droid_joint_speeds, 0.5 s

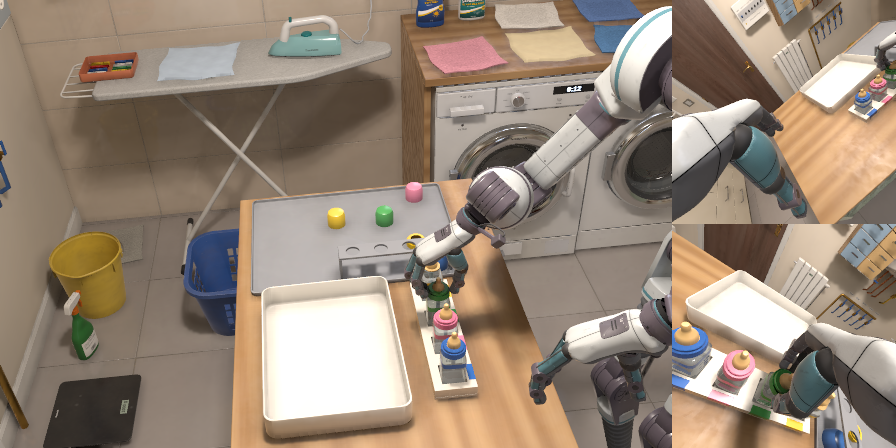R joints 29 26 -29 126 5 -109 55, 566 -169 123, -3 1 -100, 91 -40 -3, 46, tips 20 23 153, 30 90 154, 6 90 155. L joints 58 72 -34 117 81 -73 8, 599 353 352, 1 0 -100, -87 50 0, 119, tips 21 14 152, 30 -130 154, 6 -130 154. Torso joints 555. Base. Camera 1194 942 1268, -27 -75 -60, -92 38 -6

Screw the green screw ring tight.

[-0.01, 0.05, 0.02, 0.02, 0.11, 0.10, -0.11, 0.52, 0.001, -0.010, 0.000, 0.000, 0.015, 0.000, 0.000, 0.015, 0.000, 0.00, 0.00, 0.00, 0.00, 0.00, 0.00, 0.00, 0.00, 0.000, 0.000, 0.000, 0.000, 0.000, 0.000, 0.000, 0.000, 0.000, 0.000, 0.000, 0.000, 0.000]
